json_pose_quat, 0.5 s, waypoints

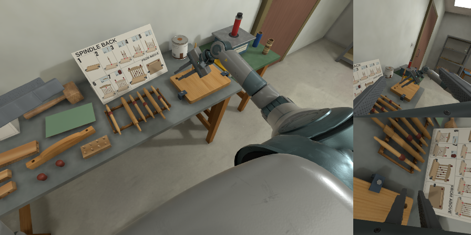R 678 -405 119, 53 45 -72, 74 15 65, 27. L 478 63 457, 38 -92 -7, -82 -37 44, 128. Base. Camera 115 -39 706, 48 -30 -83, -53 -85 0
{"right": {"position": [0.678, -0.405, 0.119], "rotation": [0.093, 0.539, 0.754, 0.365], "gripper": 0.027}, "left": {"position": [0.478, 0.063, 0.457], "rotation": [0.496, 0.685, -0.260, 0.467], "gripper": 0.128}, "base": [0.000, 0.000, 0.000]}

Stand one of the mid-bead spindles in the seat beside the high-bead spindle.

{"right": {"position": [0.661, -0.336, 0.099], "rotation": [0.143, 0.278, 0.931, 0.186]}, "left": {"position": [0.477, 0.064, 0.457]}}
